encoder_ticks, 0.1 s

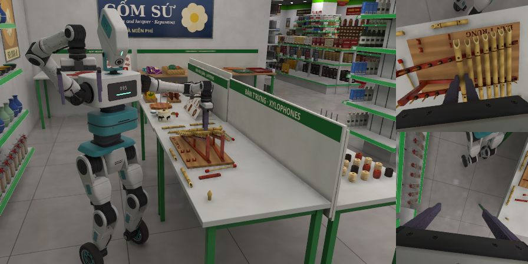R joints -17 138 27 70 -47 106 -145, 420 -429 447, 0 0 -100, 50 87 0, 128. L joints 67 60 -56 99 81 -105 88, 462 354 151, 0 0 -100, -81 58 -1, 17. Torso joints 383. Base. Camera 1565 -1138 739, -58 75 -31, 79 62 2
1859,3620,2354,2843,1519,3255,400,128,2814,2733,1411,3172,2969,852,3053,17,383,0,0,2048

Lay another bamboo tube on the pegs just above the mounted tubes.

1859,3620,2354,2843,1519,3255,400,128,2794,2733,1403,3171,2953,872,3049,0,383,0,0,2048
